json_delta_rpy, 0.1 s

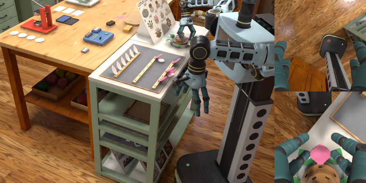R 60 -568 954, 1 46 -89, 100 -1 1, 37, tips 19 -27 131, 19 27 131, -19 27 131, -19 -27 131. L 430 348 1190, 0 0 -100, 24 -97 0, 112, tips 19 66 131, 19 -66 131, -19 -66 131, -19 66 131. Base. Camera 876 1212 1918, -22 -78 -59, -97 25 3

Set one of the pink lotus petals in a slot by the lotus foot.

{}
